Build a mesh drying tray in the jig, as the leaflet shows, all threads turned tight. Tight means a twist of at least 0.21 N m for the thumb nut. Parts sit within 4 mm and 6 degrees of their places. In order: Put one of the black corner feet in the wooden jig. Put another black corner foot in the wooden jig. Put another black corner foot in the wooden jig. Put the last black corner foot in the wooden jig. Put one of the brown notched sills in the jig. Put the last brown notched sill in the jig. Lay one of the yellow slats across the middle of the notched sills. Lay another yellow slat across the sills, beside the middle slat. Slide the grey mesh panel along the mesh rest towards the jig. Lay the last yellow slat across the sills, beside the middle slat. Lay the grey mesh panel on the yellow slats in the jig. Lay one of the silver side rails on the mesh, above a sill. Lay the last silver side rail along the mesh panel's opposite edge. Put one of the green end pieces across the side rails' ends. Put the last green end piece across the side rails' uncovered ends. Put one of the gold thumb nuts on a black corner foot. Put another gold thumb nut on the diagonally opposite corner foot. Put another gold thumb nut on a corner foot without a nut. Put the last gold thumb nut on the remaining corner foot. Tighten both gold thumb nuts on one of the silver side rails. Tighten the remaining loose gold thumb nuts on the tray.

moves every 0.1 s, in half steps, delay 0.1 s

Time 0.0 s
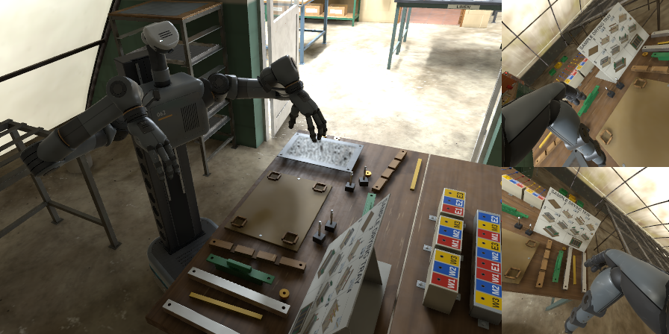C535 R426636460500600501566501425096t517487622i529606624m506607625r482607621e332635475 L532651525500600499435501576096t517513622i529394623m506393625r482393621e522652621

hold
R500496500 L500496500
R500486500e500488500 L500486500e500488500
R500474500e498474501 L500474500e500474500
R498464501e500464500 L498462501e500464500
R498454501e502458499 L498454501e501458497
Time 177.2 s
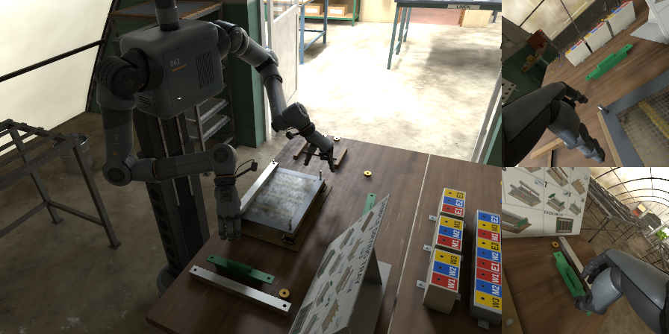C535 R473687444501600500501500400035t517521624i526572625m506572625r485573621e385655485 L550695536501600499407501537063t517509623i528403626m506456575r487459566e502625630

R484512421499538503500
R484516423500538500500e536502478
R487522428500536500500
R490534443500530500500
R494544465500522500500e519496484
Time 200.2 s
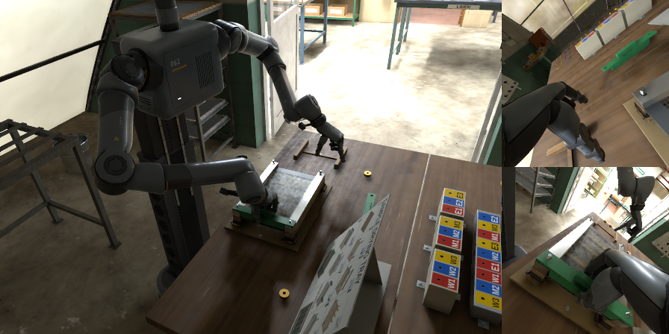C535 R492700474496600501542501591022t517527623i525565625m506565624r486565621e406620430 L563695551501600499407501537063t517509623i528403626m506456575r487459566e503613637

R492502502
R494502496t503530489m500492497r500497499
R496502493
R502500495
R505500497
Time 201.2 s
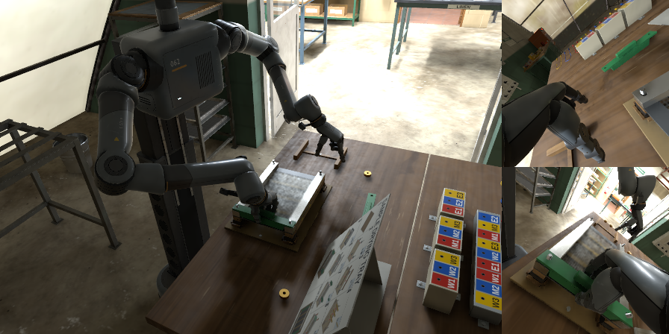C535 R492700474496600501543501590022t517527623i525565625m506565624r486565621e406621430 L563695551501600499407501537063t517509623i528403626m506456575r487459566e503613637

R496500493
R500502496
R502506499
R502506499
hold
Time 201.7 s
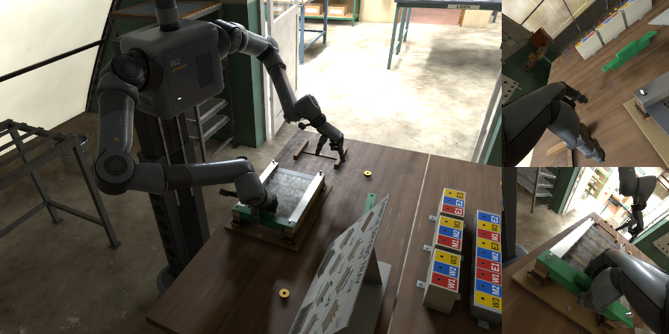C535 R491701474496600501542501591022t517527623i525565625m506565624r486565621e406621430 L563695552501600499407501537063t517509623i528403626m506456575r487459566e503613637

R500506500
hold
Rt503531488r500498500
Lm500500501
Lt500501500i501494499m500499512r500501505
Lt500502500i501493498m500489532r500498526
Lt500503499i501493498m500460546r498471550
Lt500503499i500495499m500441536r496443548
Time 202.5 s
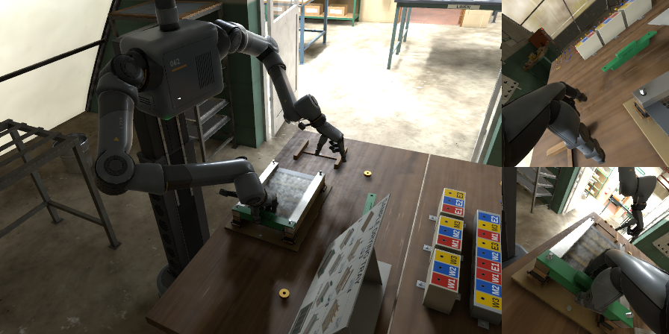C535 R492701474497600501542500591022t517527623i525565625m506565624r486565621e406621430 L563695551501600499407501537068t517510623i529397625m506452598r487461583e503614637

Lm500449516r495443527
Lm500474502r496460505
Lm500490499r499484498
Lr499491498
Rt502521494i499487496m500495498 L501500497t500497501i499509502m500504500r500502499
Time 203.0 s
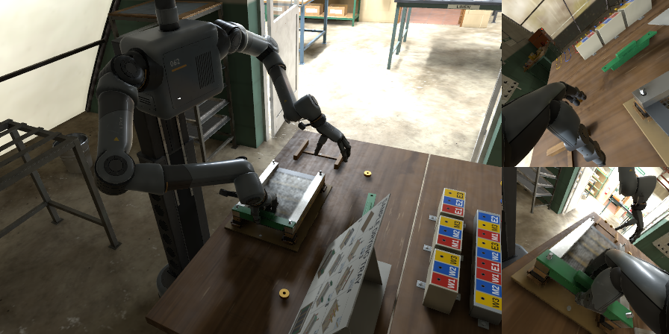C535 R492701474497600501542500591022t517527623i525565625m506565624r486565621e406621430 L563695551501600499407501537096t517513622i529394623m506394625r482396622e503614637

R499504498t500505499i500497499m500499500r500499500 L504500489t500491502i499514502m500511500r501509500
Rt500499500i500501500m500501500r500501500 L508500476t500489502i499515501m500512500r501512500
R499502498t500499500i500501500m500501500r500502500 L512498456t500489501i499511500m500512500r501512500
Rt500499500i500502500m500502500r500503500 L517496438500502500500t500489500i499510500m500512500r501512500
R500498500t500498500i500502500m500503500r500503500 L523496420t500491500i499511500m500512500r501512500
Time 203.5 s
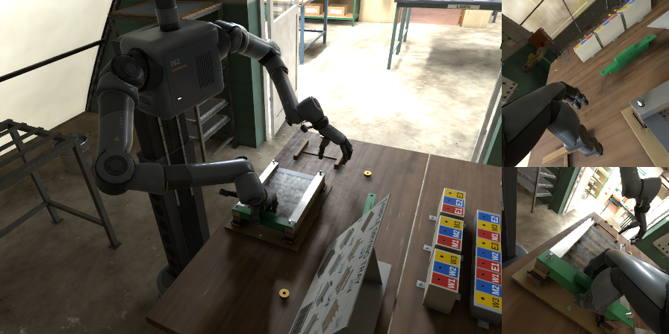C535 R492701474496600501542501591026t517524624i525567625m506567624r486566621e406621430 L565694545501600499407501537073t517500624i527412625m506408625r483409621e505617634

R500496500t500494500i501507500m500507500r499506500 L525496410t500490500i499510500m500512500r501512500
R500492500t500493500i501508500m500507500r499507500 L525494405500502500500t500490500i500504500m500505500r500505500
R500482500t500496500i501506500 L525494405t500491500i500503500m500505500r500504500e536532420
R500464500499500498500i500502499 L527496404500502500500t500498499i500504499e535528416
R500452500 L527498404t500502500i500501500m500501500r500501500e531524413
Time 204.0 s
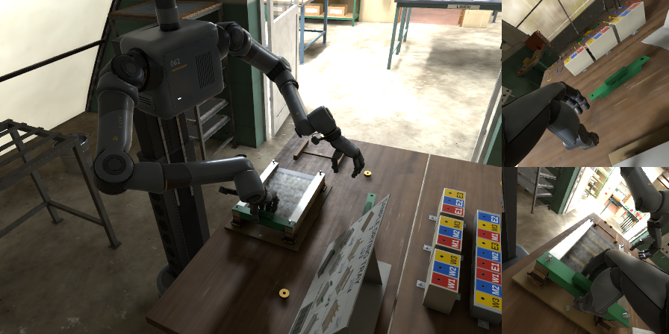C535 R491699474496600501542501591040t517518624i526575625m506574624r485574621e405620429 L571693522500600499408500538049t517487624i526422625m506421625r485421621e514628615

R498448501500500496500 L524498404499502498500t500498500m500501500r500501500
R498450501500500496500 L525498405t501489499i500505499m500503499
R498464501 L526500407t500499500i500499500m500501500
R500480500 L526502412500502500500t499500500i500499500
R502492499500500500500 L520508423t499503500
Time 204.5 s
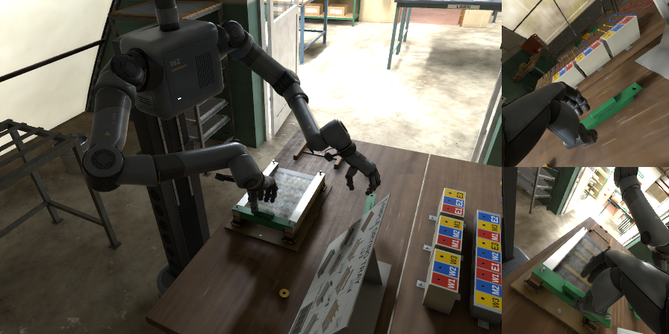C535 R491686474499600500542500591040t517518624i526575624m506575624r485575621e402615426 L579693493500600499408500540041t517482624i526425624m506424624r485423621e521633590

L516512441
L509514469
L505514491
hold
L499502503
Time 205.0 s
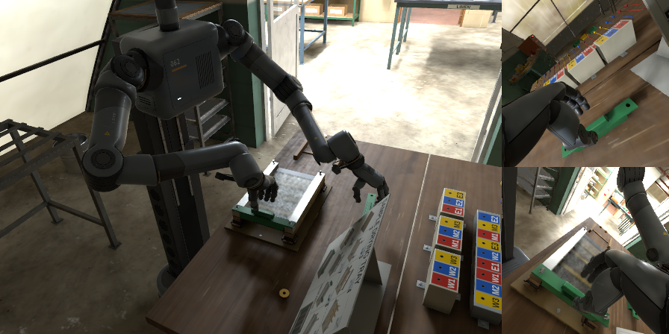C535 R491685474499600500542500591040t517518624i526575624m506575624r485575621e402614426 L582697483500600500408500540043t516483623i526423625m506423625r485423621e522633575

hold
hold
hold
L500508500
L500518500
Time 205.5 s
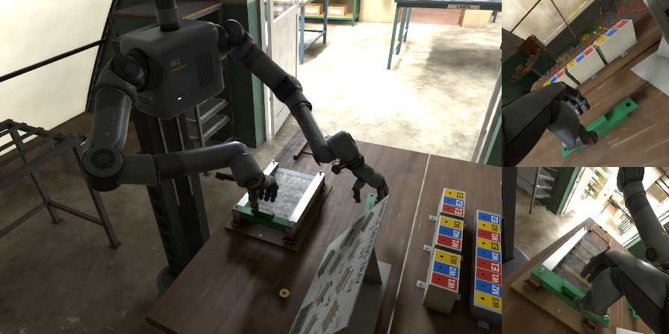C535 R492685474499600500542500591040t517518624i526575624m506575624r485575621e402614426 L582697483500600499408500540043t516483623i526423625m506423625r485423621e522634575

L501532502
L503546501499500498500
L503554501e491506482
L501552502e491506482
L500538500e492506484
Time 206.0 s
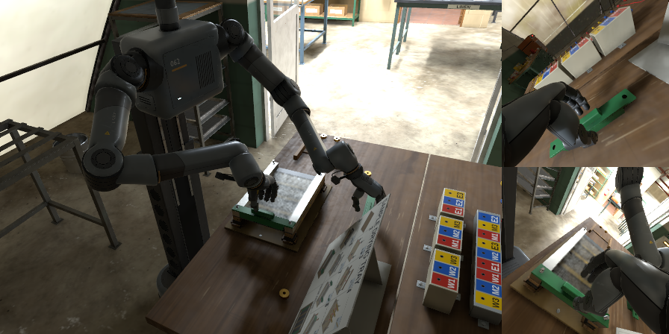C535 R492685474499600500542500591040t517518624i526575624m506575624r485575621e402614426 L582708483501600499408501540043t516483623i526423625m506423625r485423621e520635572

L500522500
L499508498
hold
hold
L501500502
hold
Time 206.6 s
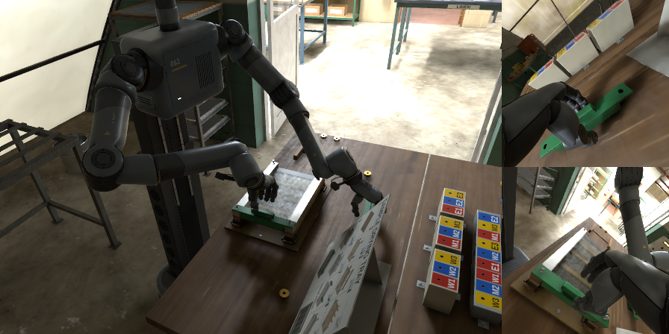C535 R491685474499600500542500591040t517518624i526575624m506575624r485575621e402614426 L582713483501600499408501540043t516483623i526423625m506423625r485423621e518636569

hold
hold
L500502500t500494500i499505500m500506500r501506500
L501504502501498502500t500488500i499511500m500511500r501511500
Lt500488500i499512500m500512500r501512500
Lt500489500i499511500r501511500
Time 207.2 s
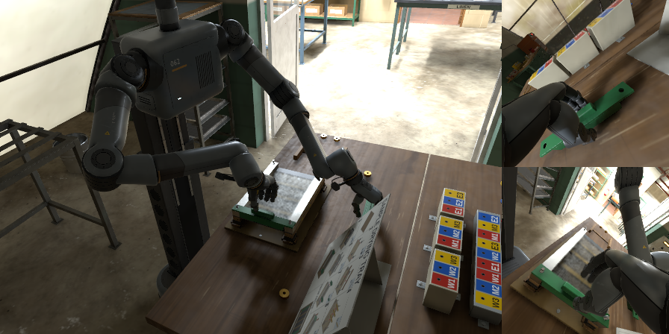C535 R491685474499600500542500591040t517518624i526575624m506575624r485575621e402614426 L582713483500600499408501540033t516478624i526428625m506429625r485428621e518636569

Lt501501500i500501500m500501500r501506500
Lt502488497i500505498m500503498r500502499
Lt503475492i499511496m500506497r500504498
Lt503467487i499517494m500508496r500505498
Lm500508497r500504499
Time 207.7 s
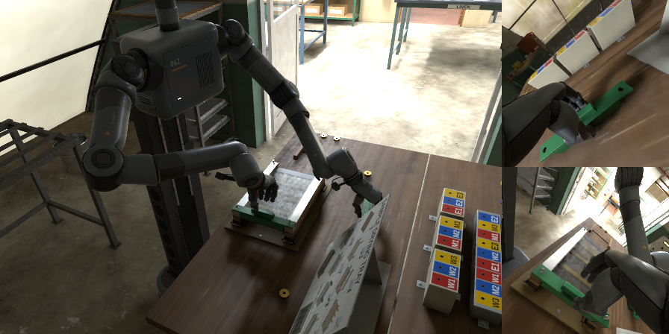C535 R492685474499600500542500591040t517518624i526575624m506575624r485575621e402614426 L582713483500600499408500539022t517473624i525434625m506434624r486436621e518636569

L500498500t502468488i498519494m500510497
L500488500t502469488
L500476500
L498458501500504500500t503469488r500505498
L495444504498510501500
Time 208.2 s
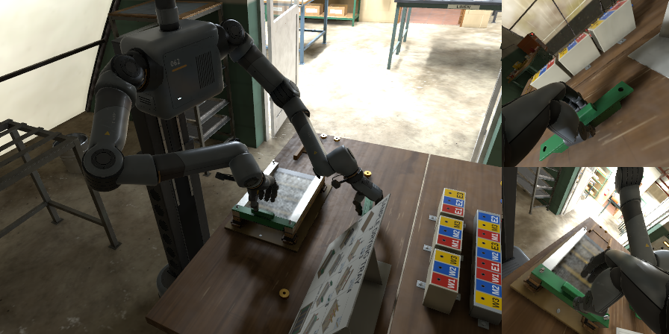C535 R492685474499600500542500591040t517518624i526575624m506575624r485575621e402614426 L582710483500600499408500540022t517473623i525434625m506435625r486435621e519636570

L486440513498522501500
L475448526500532500500
L464456536500536500500
L459462540500536500500e516470579
L456468542501536502500
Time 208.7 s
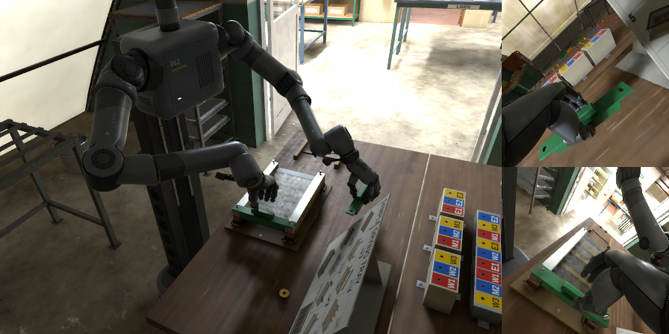C535 R492685474499600500542500591040t517518624i526575624m506575624r485575621e402614426 L576696489501600499421501561022t517473623i525434625m506435625r486435621e523632586

L454472543501538502500
L453476545501538502500
L453478545500536500500
L453480545500536500500
L451482546501538502500
